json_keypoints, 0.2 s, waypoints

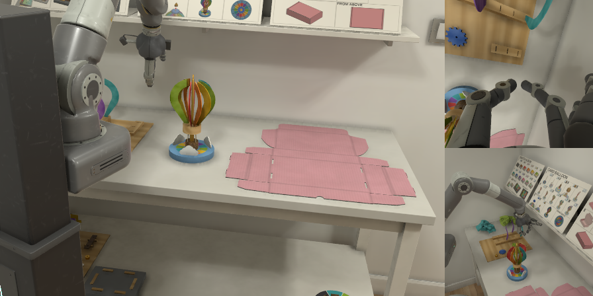R 661 258 203, 20 20 -96, 83 49 28, 8, tips 0 -17 176, 30 124 156, 0 15 178, -30 125 157. Base. Camera -609 -752 666, 80 45 -41, 51 -86 5
{"arm": {"points": [636.4, 233.9, 317.8, 649.4, 251.0, 198.9, 672.4, 264.7, 206.6], "thumb": [0.0, -16.6, 175.8], "index": [30.3, 124.5, 156.4], "middle": [0.0, 14.6, 178.1], "ring": [-30.3, 125.0, 156.7]}, "base": [0.0, 0.0, 0.000]}

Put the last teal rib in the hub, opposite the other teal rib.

{"arm": {"points": [622.2, 298.9, 303.4, 640.0, 309.8, 184.4, 664.1, 321.9, 192.5], "thumb": [0.0, -16.2, 175.9], "index": [30.3, 124.2, 156.6], "middle": [0.0, 14.4, 178.1], "ring": [-30.3, 125.7, 156.0]}, "base": [-0.1, 0.0, 0.000]}
